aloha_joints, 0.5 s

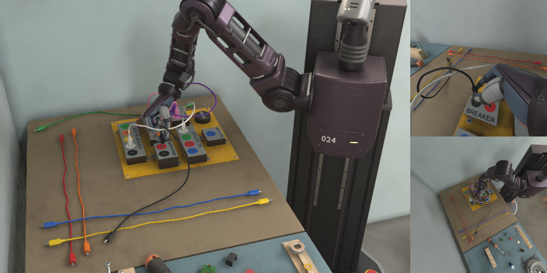R joints 163 33 80 131 -91 -70 -97, 183 -461 88, 54 39 -75, 50 -86 -9, 1, tips 13 29 105, 13 49 106, 5 37 54, -8 36 48, -18 34 44. Torso joints 502. Base. Camera 1254 -65 829, -81 -21 -55, -24 97 -1
[2.848, 0.576, 1.402, 2.295, -1.584, -1.228, -1.700, 0.02, 0.013, 0.029, 0.105, 0.013, 0.049, 0.106, 0.005, 0.037, 0.054, -0.008, 0.036, 0.048, -0.018, 0.034, 0.044, 0.502, 0.000, 0.000, 0.000]

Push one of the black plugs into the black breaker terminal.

[2.852, 0.572, 1.399, 2.292, -1.590, -1.227, -1.691, 0.00, 0.013, 0.035, 0.103, 0.014, 0.042, 0.104, 0.005, 0.038, 0.056, -0.008, 0.035, 0.049, -0.018, 0.034, 0.045, 0.502, 0.000, 0.000, 0.000]
